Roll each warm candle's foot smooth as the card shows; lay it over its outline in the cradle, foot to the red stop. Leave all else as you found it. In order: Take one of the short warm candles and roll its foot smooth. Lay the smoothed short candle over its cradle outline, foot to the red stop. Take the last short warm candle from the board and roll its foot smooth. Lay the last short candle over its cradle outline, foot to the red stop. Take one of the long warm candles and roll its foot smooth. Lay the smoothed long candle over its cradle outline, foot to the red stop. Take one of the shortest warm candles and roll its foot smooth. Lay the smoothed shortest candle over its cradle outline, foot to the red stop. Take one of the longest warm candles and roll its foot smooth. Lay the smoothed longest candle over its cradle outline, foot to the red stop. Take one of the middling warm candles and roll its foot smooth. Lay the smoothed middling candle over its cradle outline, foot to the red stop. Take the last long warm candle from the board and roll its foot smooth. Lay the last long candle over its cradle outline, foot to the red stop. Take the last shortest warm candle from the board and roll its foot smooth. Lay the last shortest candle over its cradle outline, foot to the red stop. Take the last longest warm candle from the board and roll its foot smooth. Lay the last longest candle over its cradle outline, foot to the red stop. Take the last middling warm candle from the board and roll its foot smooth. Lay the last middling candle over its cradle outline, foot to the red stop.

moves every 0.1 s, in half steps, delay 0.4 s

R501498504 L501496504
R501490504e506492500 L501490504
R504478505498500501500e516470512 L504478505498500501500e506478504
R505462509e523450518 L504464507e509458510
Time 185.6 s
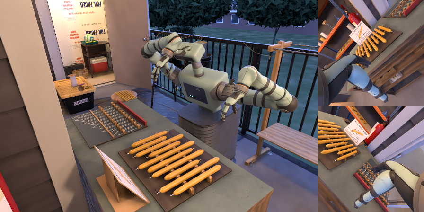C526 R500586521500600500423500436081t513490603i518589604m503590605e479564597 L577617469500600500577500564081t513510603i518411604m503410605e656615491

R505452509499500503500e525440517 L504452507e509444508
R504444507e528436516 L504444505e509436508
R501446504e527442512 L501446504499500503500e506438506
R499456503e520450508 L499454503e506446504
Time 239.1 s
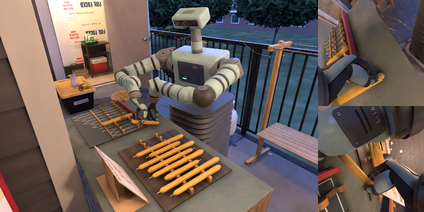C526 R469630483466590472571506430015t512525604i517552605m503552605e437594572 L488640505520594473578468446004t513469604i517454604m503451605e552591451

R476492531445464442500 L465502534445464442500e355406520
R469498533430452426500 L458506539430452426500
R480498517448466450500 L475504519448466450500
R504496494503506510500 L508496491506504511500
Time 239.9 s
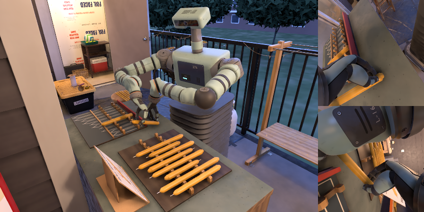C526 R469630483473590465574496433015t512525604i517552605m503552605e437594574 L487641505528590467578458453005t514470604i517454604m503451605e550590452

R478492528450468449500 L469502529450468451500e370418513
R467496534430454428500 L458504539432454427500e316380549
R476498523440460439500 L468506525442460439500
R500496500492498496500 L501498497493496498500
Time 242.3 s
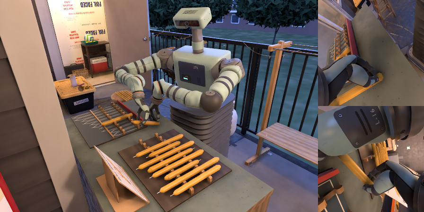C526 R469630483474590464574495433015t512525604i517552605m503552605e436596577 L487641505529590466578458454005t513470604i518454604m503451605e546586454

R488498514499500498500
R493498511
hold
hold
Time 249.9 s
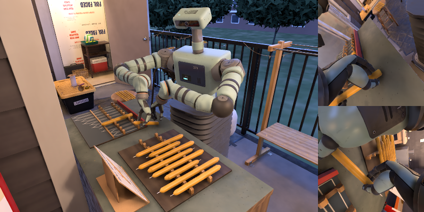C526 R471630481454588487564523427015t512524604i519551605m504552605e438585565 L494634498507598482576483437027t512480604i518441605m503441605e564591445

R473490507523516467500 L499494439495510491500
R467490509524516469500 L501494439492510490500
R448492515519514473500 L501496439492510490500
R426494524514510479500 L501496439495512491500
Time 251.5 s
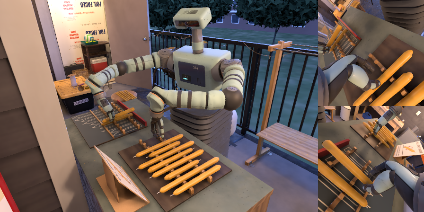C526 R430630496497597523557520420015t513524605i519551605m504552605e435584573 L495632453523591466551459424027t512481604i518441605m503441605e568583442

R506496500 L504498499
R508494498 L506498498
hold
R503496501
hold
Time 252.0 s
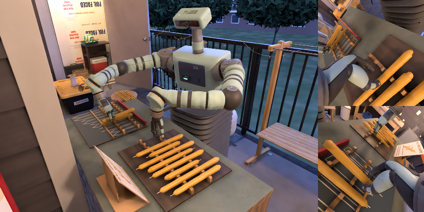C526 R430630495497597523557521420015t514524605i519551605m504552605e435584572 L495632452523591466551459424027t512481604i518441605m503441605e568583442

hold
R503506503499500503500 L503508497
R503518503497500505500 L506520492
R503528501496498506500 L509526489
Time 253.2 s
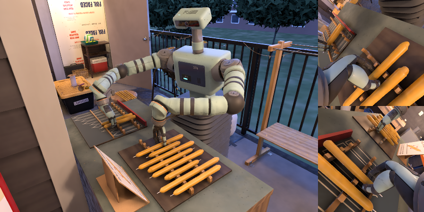C526 R430640495492598519557521421015t514524605i519551605m504552605e436590575 L498640449523591466551459424027t512481604i518441605m503441605e570588442

R503496501t500506499i499496499m500499500 Lt500495500i500504500m500505500
R503494501t500499500i500501500m500501500 L503498503t500495500i500504500m500505500
Rt500499500i501501500m500501500 Lt500495500i500504500m500505500
R502488499t501499500i501502500m500502500 Lt500496500i500504500m500505500
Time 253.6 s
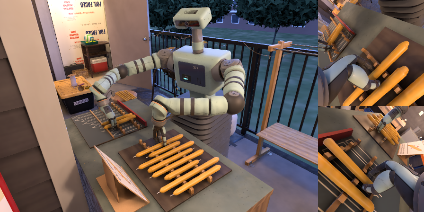C526 R430640495492598519557521421015t513524604i518551605m504552605e436590575 L498640449523591466551459424025t512479604i518442605m503442605e570588442

R504482499t500498500i500502500m500503500 L503496503t500501500i500504500m500501500
R505472496t500495500i500507500m500507500 Lt501496499i500501500m500502499
R507462496499500503500t500496500i499506500 Lt501488496i500505498m500504498
R518456492497498505500t500499500m500504500 L503490501t502480493i500510496m500506497
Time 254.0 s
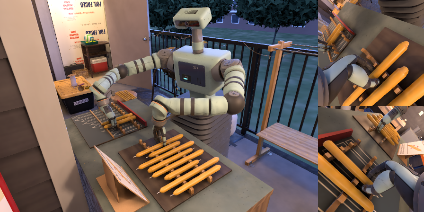C526 R430639495492598519557521420019t513522605i519553606m504553606e436589574 L498640449523591466551459424018t512476605i518446605m503446606e570588442

R532450490494496508500 L503480501t502479493i499512496m501508497
R553446487492494515500 L503468503i499512496
R568446484490490520500 L498460507501498504500
R579448483488488523500t499500500 L489458525502496512500
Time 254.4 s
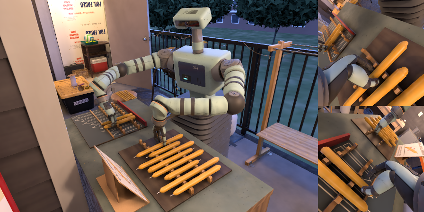C526 R432632493490598518557521421029t513518605i518559606m504560606e435586574 L498640449523591466551459424015t513475604i518447605m503447605e570587442

R582450480487488525500 L477462545505496523500
R581458478487488525500 L463470569510494537500
R576466475488488523500 L452474585511492547500
R564478471490490516500 L450480592512490549500e502552508
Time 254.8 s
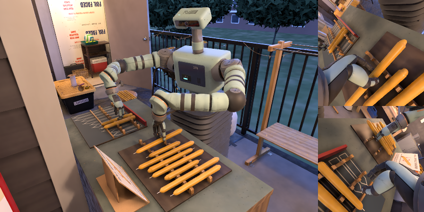C526 R448620489472596508559524423029t513519605i518560606m504560606e435579574 L496631453517593468555464425015t513474604i517447605m504447606e571584441

R553492470492494509500 L452486591510490545500e494558513
R544504473 L456494579510492537500
R537510478 L461502567507496527500
R529510484500500500500 L474506550504498518500
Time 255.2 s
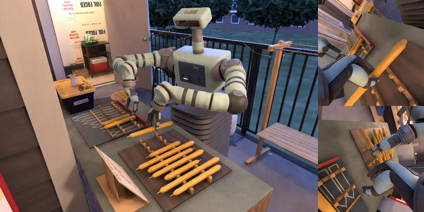C526 R461614483458591499561527426029t512519605i518560606m504560606e437574566 L486627469491596474566487426015t513474604i517447605m504447606e572590442

R520506491 L485506532503498510500
L493502517502500506500
hold
hold
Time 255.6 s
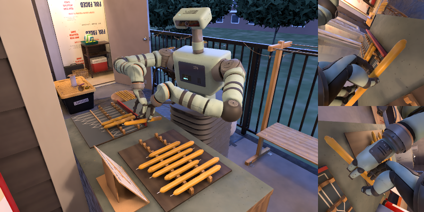C526 R470616477456590497561528426029t512519605i518560606m504560606e441575559 L476627484471593478571505429015t513474604i517447605m504447606e569599445

R501498502 Lt501482494
hold
hold
hold
hold
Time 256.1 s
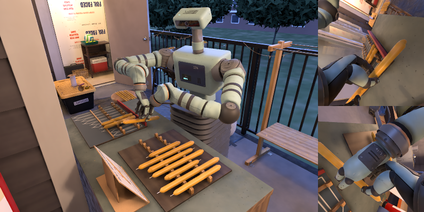C526 R471616477456590497562527426029t512519605i518560606m504560606e441575558 L476628486470593479570507429015t513474604i517447605m504447606e568601446

hold
R498508501506498506500
R495520497514498510500
R495524497511498507500
R491522499506498504500
R492516502503500503500
R495508504
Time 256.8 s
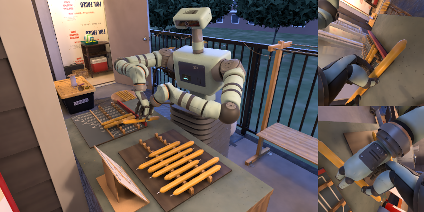C526 R470618477454589500561532428029t512519605i518560606m504560606e443575556 L476628486470593479570507429015t513474604i517447605m504447606e568601446

R499502503
hold
hold
Rt500504500i500496500m499497500
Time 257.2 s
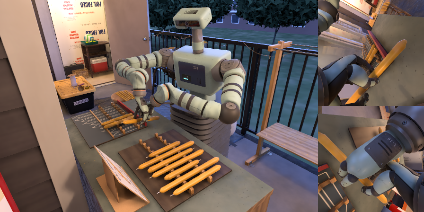C526 R468623476451587504561537430029t512519605i518560606m504560606e443577555 L476628485470593479570507429015t513474604i517447605m504447606e568601446

Rt500506500i500494500m499494500
Rt500506500i500494500
R501496502t500505500i500494500m500494500
Ri500495500m500495500
Rt501508498i499495498m500498499
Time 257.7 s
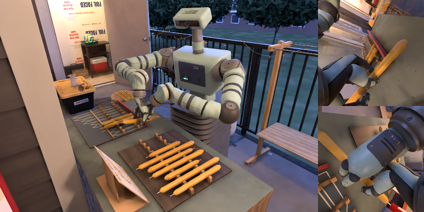C526 R468623476451587504561537430023t513522605i518557606m503557606e443577555 L476628485470593479570507429015t513474604i517447605m504447606e568601446

Rt501516494i499491496m501496497
Rt502521492i499488495m501495497
Rm500494497
Rt502520493i499486495m500493497
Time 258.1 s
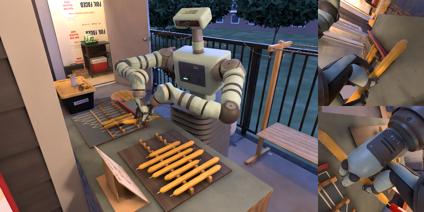C526 R468623476451587504561537430017t513524605i518553606m503553606e443577555 L476628485470593479570507429015t513474604i517447605m504447606e568601446

Lt500486495i500509497m500506497
L503498503t500495499i500503499m500502499
R503498503 L504498505t500501500i500499500m500499500
R501496502496500501500 L510494511501498496500t500501500i500498500m500499500
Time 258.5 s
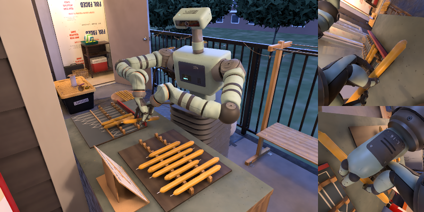C526 R468623476451587504561537430015t513526604i518553605m503553605e443577555 L476628485470593479570507429015t513474604i517447605m504447606e568601446

R496492499492500501500 L517488520501496489500t500501500i500498500m500498500
R494490502485500501500 L525486532501496485500t501502500i500498500m500498500
R497492503480498502500 L533490542502494480500t500505500i500495500m500494500
R501498508484498503500 L533504544503494476500i500496500
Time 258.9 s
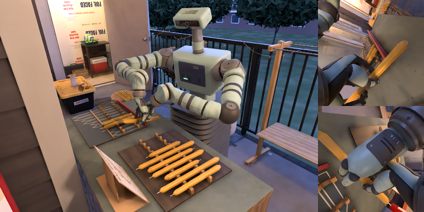C526 R468623476451587503561537429015t513526604i517553605m503553605e443577556 L476628486470593479571507430018t512476605i517446605m504446606e568600446

R506508511488500502500 L533520542505494475500t500503500m500497500
R508514510 L532528540505494475500
R509516508 L529530537503494476500
R508512506 L523522531503494482500
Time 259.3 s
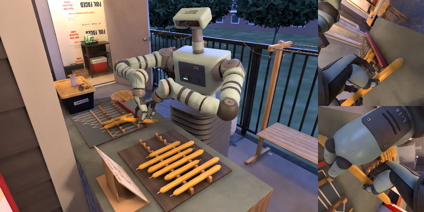C526 R467622476450586493561529426015t513526604i517553605m503553605e441580560 L482627493483596479574498433025t513479605i517442605m504442606e564595445

R506508504 L516514522503496489500
L510506511502498493500
hold
hold
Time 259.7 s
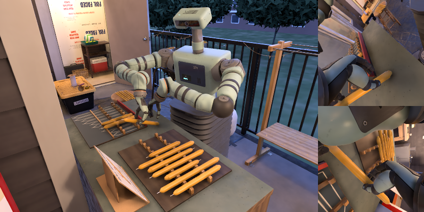C526 R468626477449586490560527425015t513526604i517553605m503553605e440583562 L489633501502598481576487436028t513481605i517440605m504440606e560594447

hold
L503504501t500494500i500505500m500506500
L502512499i500510500m500511500
L502514499t500494500i500510500m500506500
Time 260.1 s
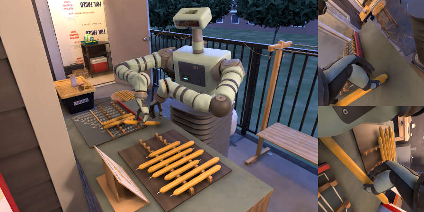C526 R468627478450586490560527425015t513526604i517553605m503553605e440583562 L491635503506598483576484437028t513481605i517440605m504440606e559594447

L504510499499500503500t500495500i500505500m500506499
Lt500496500i500503500
Lt500499500i500501500m500501500
Lt500495498i500505499m500502499
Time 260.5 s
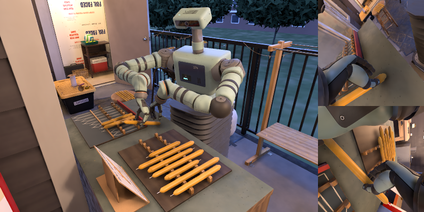C526 R468627478450586490560527425015t513526604i517553605m503553605e440583562 L491638503506598483576484437014t513475605i517450605m504448606e560595447

L501498502t500498500i500501500m500501500
R503498501503502503500 L503498501503502501500t500495499i500503499
R506498498516512518500 L508500493518514517500t501490497i500506498m500503499
R508498493530522534500 L513502483532524534500t500501500i500498500m500499500
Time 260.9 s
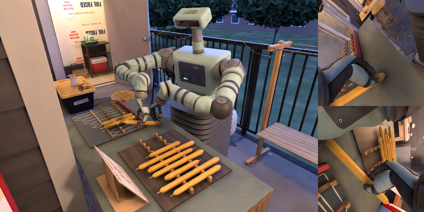C526 R468627478450586490560527425015t513526604i517553605m503553605e440583562 L491638503505598482576485437006t513471604i517453605m504451605e561596447

R513498489535524537500t501520492m500494498 L516508478535524537500i500496501m500499500e595578503
R512498492528518529500 L511512482526518527500
R499492504489494491500 L494506502489492491500t500502501m500500501
R485488519449466452500 L477500520449464453500t500498500i500502500m500502500
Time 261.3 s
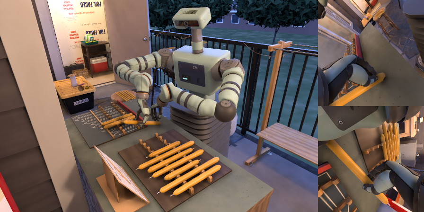C526 R469627477436576509546547425015t513526604i517553605m503553605e445577553 L492639501488599499568507427001t513467603i518454604m504452605e571604446

R472492530429452430500 L464504533430452432500t500494499i500504499m500504499
R473496526432454434500 L467506528434454433500t500493498
R492496507480488483500 L493500504482488483500
R517496486536528541500 L522492482539528542500m500501499e610586452
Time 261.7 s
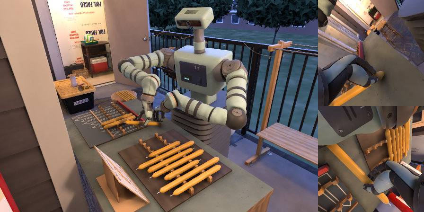C526 R470627477443582497555535424015t512526604i517553605m503554605e442580558 L492640501498599488574494433008t513471604i517452605m504449606e566601447

R534498470566546569500 L543494465568546568500i500501500m500502499e683638447
R529498474569546570500 L540500462566546569500t500495499e677630482
R508490498521516525500 L511502488521514525500e559542500
R486486521462476466500 L479502519464474467500t500498500i500500499e413440505
